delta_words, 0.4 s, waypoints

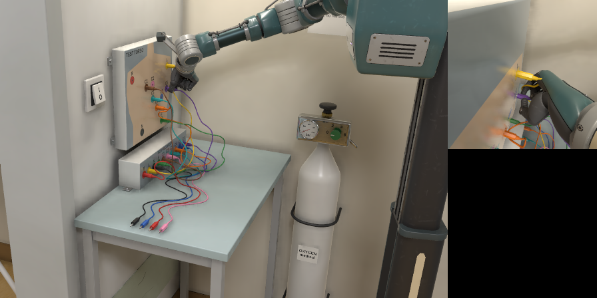R -154 429 1631, -46 87 18, 37 0 93, 0, tips 11 38 106, 18 57 110, 6 45 62, -10 43 56, -22 42 51. Base. Camera 656, 2 36 93, 100 -4 0

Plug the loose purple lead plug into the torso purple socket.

R right 3 tipnear 1 ccw 3 tipright 4t507494502i500504498m500498509r500498506l501498505 B501500501
